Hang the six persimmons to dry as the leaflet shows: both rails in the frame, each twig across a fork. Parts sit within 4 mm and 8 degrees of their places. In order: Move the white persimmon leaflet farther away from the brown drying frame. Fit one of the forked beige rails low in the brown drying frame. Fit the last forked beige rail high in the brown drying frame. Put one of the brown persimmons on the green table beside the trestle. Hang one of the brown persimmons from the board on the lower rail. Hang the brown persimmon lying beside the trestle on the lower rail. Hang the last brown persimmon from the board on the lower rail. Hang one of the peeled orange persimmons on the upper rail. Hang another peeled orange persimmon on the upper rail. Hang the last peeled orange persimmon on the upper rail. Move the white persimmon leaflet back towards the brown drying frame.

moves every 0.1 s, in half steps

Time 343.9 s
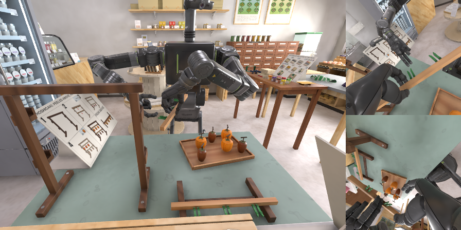C525 R477566420598500481500600500063t515510624i523588626m506588625r490540566l479539560e388530495 L500565402502600506595500468010t515468624i524442625m506442625r490457556l478458551e579547427

Rt500506500i500489500m500489500
Ri500496500m500495500
Ri500496500m500497500
Rt501507499i500496499m500497499r500500499l500500499
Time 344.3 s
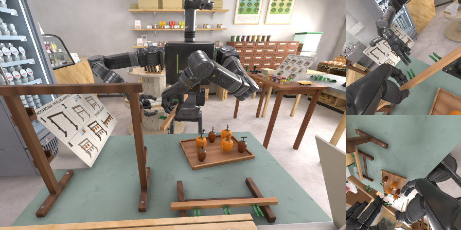C525 R477566420598500481500600500049t515515624i523579626m506578625r490540566l479539560e388530495 L500566402502600506595500468010t515468624i524442625m506442625r490457556l478458551e579547427

Rt500501500i500498500m500499500l500501500
Rt500505500i500497500m500497500
R517498498t500498501i500501501m500501501l500500501 Lm499515492
R542500495502498497500i500501500
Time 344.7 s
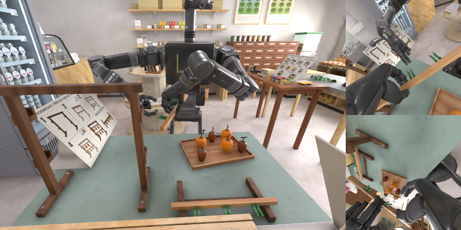C525 R478566420598500481500600500042t515519624i523576626m506576625r490540566l479539559e388530494 L500565402502600506595500468010t515468624i524442625m506442625r490457556l478458551e579547427

R563500490504496493500t500497500r500500501
R567500488504496493500
R562498489
R552498493501500498500
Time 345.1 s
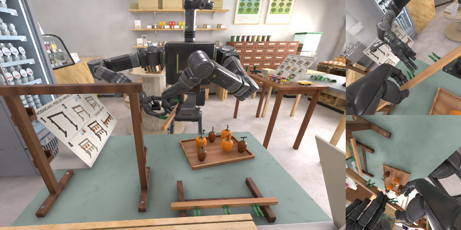C525 R490567418599497484504600503046t515517624i524577625m506577625r490540566l479539560e392535485 L500566402502600506595500468010t515468624i524442625m505443625r490457556l478458551e579547427

R546496497
R543496497
R542496495
R540496495
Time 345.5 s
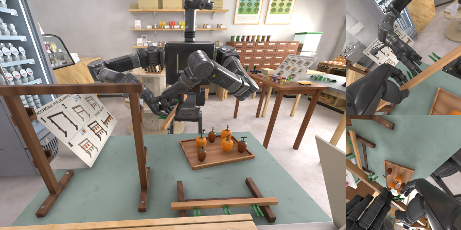C525 R499566416599496483505600503046t515516624i524577625m506577625r490540566l479539560e395537478 L500565402502600506595500468010t515468624i524442625m505443625r490457556l478458551e579547427

R530496496
R516496500
hold
hold
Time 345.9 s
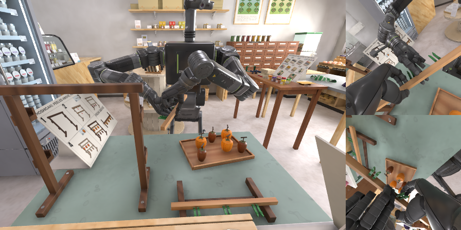C525 R503566416599496483504600503046t515516624i524577625m506577625r490540566l479539560e397537476 L500565402502600506595500468010t515468624i524442625m505443625r490457556l478458551e579547427

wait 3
Rt500505500i500495500m500495500
hold
Rt500505500i500495500m500495500
Rt500504500i500495500m500495500
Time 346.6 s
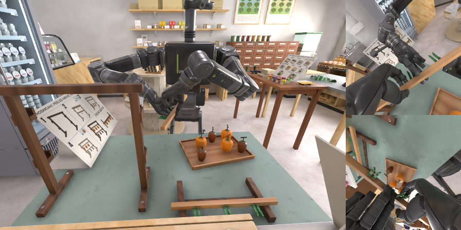C525 R503566416599496483504600503037t515521624i523572625m506573625r490540566l479539560e397537476 L500566402502600506595500468010t515468624i524442625m505443625r490457556l478458551e579547427

Rt500504500i500495500m500495500
Rt500504500i500495500m500495500
Rt500504500i500495500m500495500
Rt500504500i500495500m500495500
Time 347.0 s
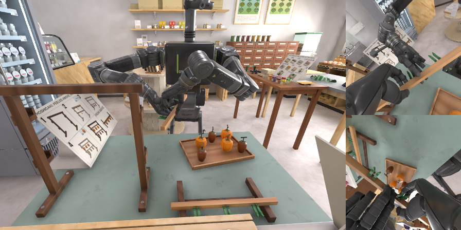C525 R503566416599496483504600503026t515525624i524566625m506566626r490540566l479539560e397537476 L500566402502600506595500468010t515468624i524442625m505443625r490457556l478458551e579547427

Rt500504500i500495500m500495500
Rt500505500i500495500m500495500
Rt500505500i500495500m500495500
Rt500505500i500494500m500494500
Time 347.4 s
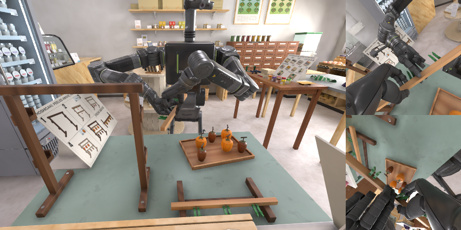C525 R503566416599496483504600503015t515531625i524560626m506560626r490540566l479539560e397537476 L500565402502600506595500468010t515468624i524442625m505443625r490457556l478458551e579547427

Rt499500500i500499500m500494500
Rt500510497i499495498m500496497r500500499l500500499
Rt502521492i498490496m500492495r500500497l500500497
Rt503530488i498486495m499489493l501500497
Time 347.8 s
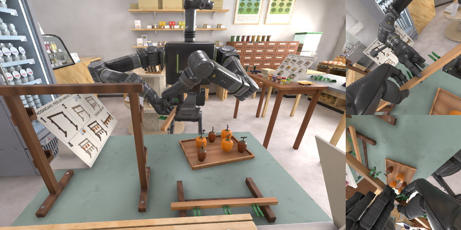C525 R503566416599496483504600503011t515532624i524559626m506558625r490540565l479539559e397537476 L500565402502600506595500468010t514468624i524442625m505443625r490457556l478458551e579547427

Rt503527489i498486495m499488494r500500497
Rt503527489i497485494m499486493r500500497l501501497
hold
Rr500500497l500500498
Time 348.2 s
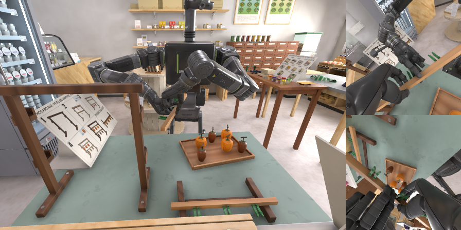C525 R503566416599496483504600503010t515533624i524558626m506558625r491540561l479540555e397537476 L500565402502600506595500468010t514468624i524442625m505443625r490457556l478458551e579547427

Rr500500497l500500498 Lm500516491
Lt501480493i498509497m500512494
Rm499487494r499501497l500501498 L502498504499500502500t500493498i499503499m501504498
Lt500501500i500499500m501499500
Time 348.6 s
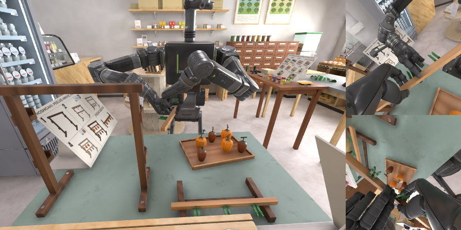C525 R503566416599496483504600503010t515533624i523558626m506558625r491540558l479540553e397537476 L500565402502600506595500468011t514468624i523442625m505442625r490457556l478458551e579547427

L501498503497500501500t500501500m500499500
R502498501r500501499l500501499 L502498501t500501500i500498500m499498500
L502496501500500500500t500502500i500498500m500498500
L502492501t500505500i500494500m500493500r500501501l500501501
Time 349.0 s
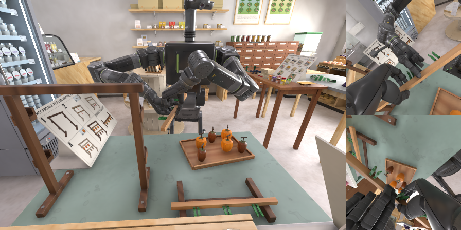C525 R503566416599496483504600503010t515533624i523558626m506558625r490541557l478541552e397537476 L500565402502600505595500468016t514471625i524440625m505440625r490457556l478458551e579548427

Rr500502499 L502470501502500501500t501509500i500490500m501489500r500501502l500500503
R500498500502502501500 L502446497502498501500t501506500r500501505l500501504
R480496491502512504500 L509436484503492502500r500503505l501503504
R458494480503524506500 L520446470505482503500i500498501r500502506l501502505e520456489
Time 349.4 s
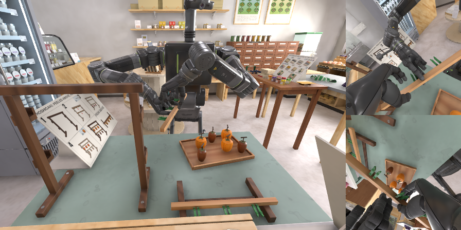C525 R501566415598497480504600504010t515533624i523558626m506558625r490543556l478542551e396536476 L500557401501600507595501470033t515478625i524430625m506429625r490459560l478460555e578543426

R441492470504532509500 L536484449508466507500r500501505e547478495
R433492464504538509500 L552518431511452509500i500499500e557510505
R432494458504540509500 L560544424513446510500m501500500r500500502l500500501e555536513
R430496457502542508500 L559546423512444511500l500500501e551536516
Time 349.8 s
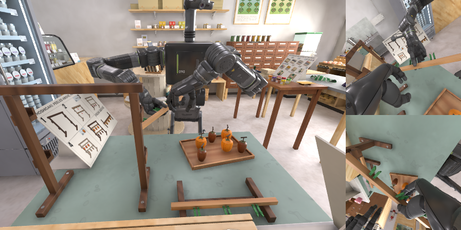C525 R488566407590504457499600507010t515533624i523558626m506558625r490543556l478542551e392532483 L508559388493599513600507499034t515478625i524429625m506429625r490460565l479461559e588543426

R430500457501540505500 L555548425510446510500
R428502456500542504500 L555546425509444508500
R430504453500542504500 L553544429507444504500
R428504449500542504500 L554542432504444500500
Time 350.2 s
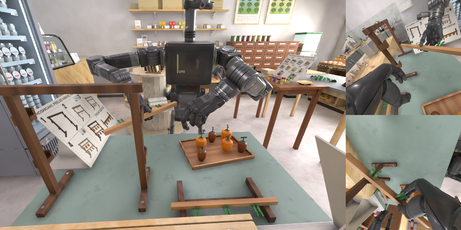C525 R473566396574507433497600508010t515533624i523558626m506558625r490543556l478542551e391530487 L519568373482597515592511537034t515478625i524428625m507429625r490460566l478461559e596549430

R432506446499542502500e498492499 L553542433502444497500
R432508446497542501500e500496496 L549540436501444494500
R433510445496542500500 L545540438502444492500
R432514442494542499500 L544538440501444491500
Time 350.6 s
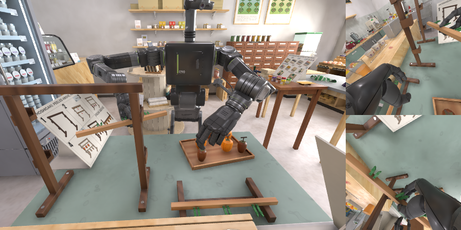C525 R457568384552506415499600507010t515533624i523558626m506558625r490543556l478542551e391529486 L528577360481598510571507570034t515478625i524428625m507429625r490460566l478461559e600551431

R435518441492540498500 L543536442500444488500
R433518440492540498500 L541536441499444486500
R442516448493536496500 L538534443497446485500
R455512458493530496500 L538534446498446483500
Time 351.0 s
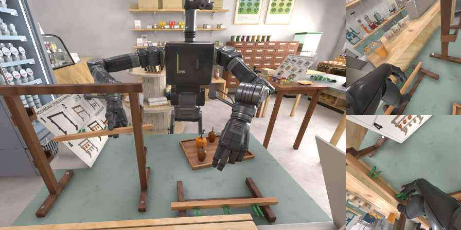C525 R443572371527501404502600501010t515533624i523558626m506558625r490543556l478542551e393534482 L537585347486599504539502592034t515478625i524428625m507429625r490460566l478461559e598550431

R476506477 L538532446498446483500
L537532445500446484500
R501498503500502500500 L531528451499452486500
L525522461498462487500
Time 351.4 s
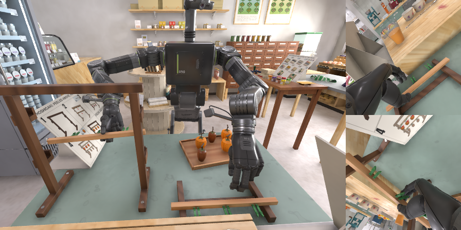C525 R439573368520499402503600499010t515533624i523558626m506558625r490543556l478542551e394536481 L545592336496600501504499600034t515478625i524428625m507429625r490460566l478461559e588548428

L517510480498478492500
hold
hold
L501498503
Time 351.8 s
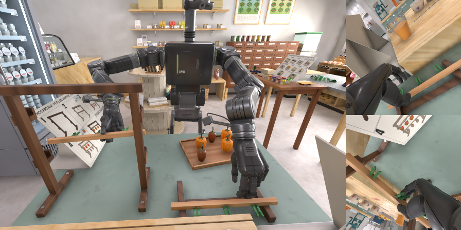C525 R440573368520499402503600499010t515533624i523558626m506558625r490543556l478542551e394536481 L547594333499600500494500600034t515478625i524428625m507429625r490460566l478461559e584546427

hold
hold
hold
hold
L502496504
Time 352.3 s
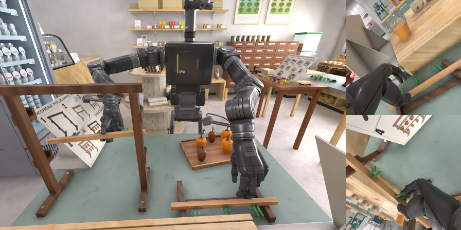C525 R440573368520499402504600499010t515533624i523558626m506558625r490543556l478542551e394536481 L547594333500600500494500600034t515478625i524428625m507429625r490460566l478461559e584546427

hold
hold
hold
R504498472502500504500 L502528501
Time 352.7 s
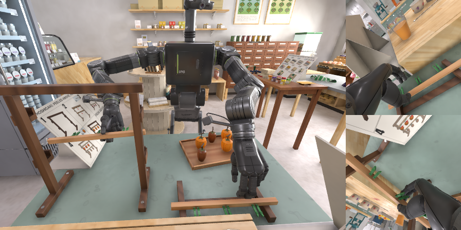C525 R440573368520499402503600500010t515533624i523558626m506558625r490543556l478542551e394536481 L547594333500600500494500600034t515478625i524428625m507429625r490460566l478461559e584546427

R509498445503500506500 L503558502
R510500434 L505572503
R508500447 L504560500
R504500470 L503548502
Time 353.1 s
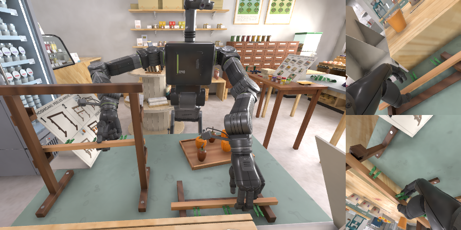C525 R441574356520501402501600501010t515533624i523558626m506558625r490543556l478542551e399537471 L547607333500600501494499600034t515478625i524428625m507429625r490460566l478461559e581550428

R501502491e507496488 L501540505
R500510500 L500524504
R503518499
R503522499 L503500499
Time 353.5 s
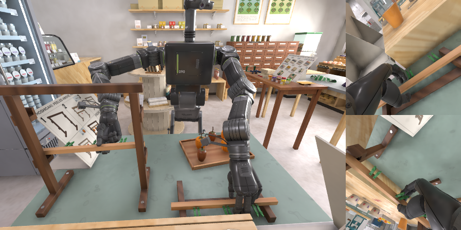C525 R441577355520501402501600501010t515533624i523558625m506558625r490543556l478542551e400537470 L547612333500600500494500600034t515478625i524428625m507429625r490460566l478461559e578552429

R500516500
R497510501
R496506500
R497508501500500504500
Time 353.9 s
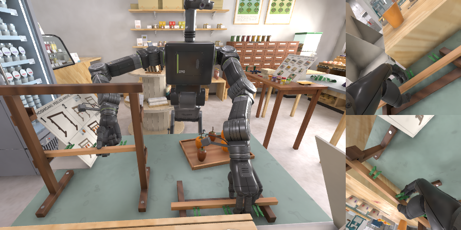C525 R440579355520501402501600501010t515533624i523558625m506558625r490543556l478542551e400539470 L547612333500600500494500600034t515478625i524428625m507429625r490460566l478461559e578551429

R499514502499500509500
R502516501499500509500
R503512502499500506500
hold
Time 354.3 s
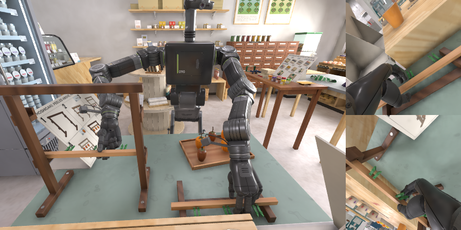C525 R440582355520501402495600500010t515533624i523558625m506558625r490543556l478542551e401540470 L547612333500600500494500600034t515478625i524428625m507429625r490460566l478461559e578551429

hold
R503498502
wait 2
Rt502514496i499493498m500493497 Lt500494500i500504500m500505500
Rt499500500i500499500m500499500
Rt500499500i500501500m500501500 Lt500494500i500504500m500505500
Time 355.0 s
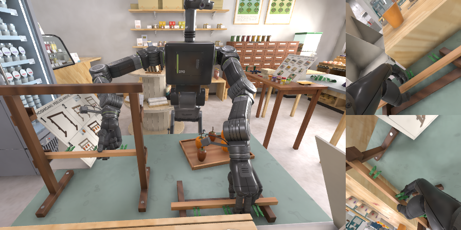C525 R440583356520501402496600500012t516532624i524559626m507558626r490543556l478542551e401541470 L547612333500600500494500600027t515474625i524431625m507433625r490460566l478461559e578551429

Rt500499500i500502500m500502500 Lt500495500i500505500m500505500
Rt500499500i500502500m500502500 Lt500495500m500505500
Rt500498500i500503500m500503500 Lt500496500i500505500m500505500
Rt500493500i500509500m500509500r500499504l500499501 Lt500495500i500505500m500505500
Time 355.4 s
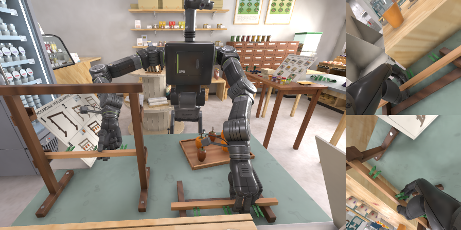C525 R440583355520501402496600500017t515529625i524561626m506561626r490543556l478542551e401541470 L547612333500600500494500600016t515468625i524437625m507438625r490460566l478461559e578552429

Rt500488500i500513500m500514500l500498505 Lt500495500i500505500m500506500
Rt500488500i500514500m500514500r500498507l500499504 Lt500500499i500505500m500500499
Rt500493500l500499503 Lt500493498i500502499m499504498
Rr500500503l500500502 Lt501482494i499506497m499508496r500500498l501500498
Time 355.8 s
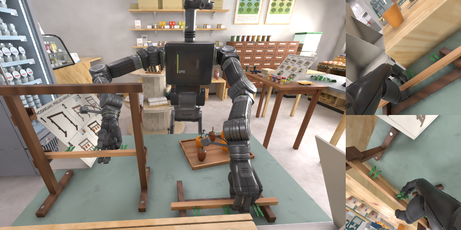C525 R440583355520501402496600500044t515517625i524576626m506576626r490541563l478540556e401541470 L547612333500600500494500600013t515468625i524440626m507440625r490460566l478461559e578552429

Rr500500502 Lt503473490i498510496m499512495r500500497
Rr500500502l501500502 Lt503472489i498512496m499513494l501500497
Lm499514494r500500497
Rr500499501l500500502 Li498512495r500500497l501500498
